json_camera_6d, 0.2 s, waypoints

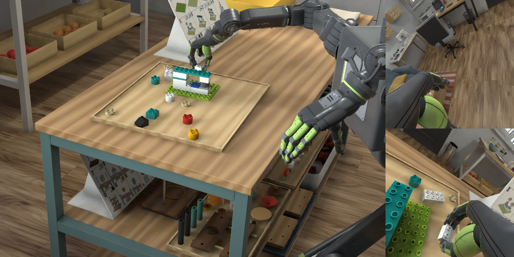R 26 -222 2160, -5 87 49, -79 -34 51, 26, tips 15 27 124, 24 68 125, 7 68 125, -10 40 60, -21 40 54. L 242 43 1216, -5 87 49, 98 -5 19, 96, tips 15 12 123, 21 -106 124, 4 -106 125, -13 -107 122, -28 -104 102. Base. Camera 912, 4 -87 -49
{"right": {"position": [0.026, -0.222, 2.160], "rotation": [-0.612, 0.361, -0.703, -0.789, -0.336, 0.515], "gripper": 0.026, "thumb": [0.015, 0.027, 0.124], "index": [0.024, 0.068, 0.125], "middle": [0.007, 0.068, 0.125], "ring": [-0.010, 0.040, 0.060], "little": [-0.021, 0.040, 0.054]}, "left": {"position": [0.242, 0.043, 1.216], "rotation": [-0.191, -0.487, 0.853, 0.981, -0.054, 0.188], "gripper": 0.096, "thumb": [0.015, 0.012, 0.123], "index": [0.021, -0.106, 0.124], "middle": [0.004, -0.106, 0.125], "ring": [-0.013, -0.107, 0.122], "little": [-0.028, -0.104, 0.102]}, "base": [0.000, 0.000, 0.000]}

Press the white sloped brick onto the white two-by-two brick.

{"right": {"position": [0.030, -0.246, 2.112], "rotation": [-0.881, 0.197, -0.431, -0.471, -0.457, 0.754], "gripper": 0.012, "thumb": [0.018, 0.056, 0.114], "index": [0.022, 0.053, 0.121], "middle": [0.006, 0.053, 0.120], "ring": [-0.010, 0.041, 0.057], "little": [-0.021, 0.041, 0.052]}, "left": {"position": [0.242, 0.044, 1.215], "rotation": [-0.191, -0.487, 0.852, 0.981, -0.055, 0.188], "gripper": 0.096, "thumb": [0.015, 0.012, 0.123], "index": [0.021, -0.106, 0.124], "middle": [0.004, -0.106, 0.125], "ring": [-0.013, -0.107, 0.122], "little": [-0.028, -0.104, 0.102]}, "base": [0.000, 0.000, 0.001]}
